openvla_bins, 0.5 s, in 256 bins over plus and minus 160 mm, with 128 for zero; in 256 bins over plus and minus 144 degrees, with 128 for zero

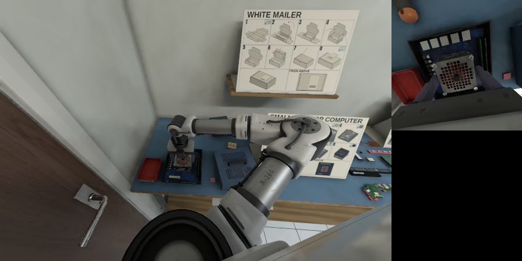R -63 141 644, 1 70 71, 100 3 -4, 87. Base. Head -16 45. Camera 621, 0 -71 -71

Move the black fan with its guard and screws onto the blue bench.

128 125 125 128 128 128 161 128 128 128 128 128
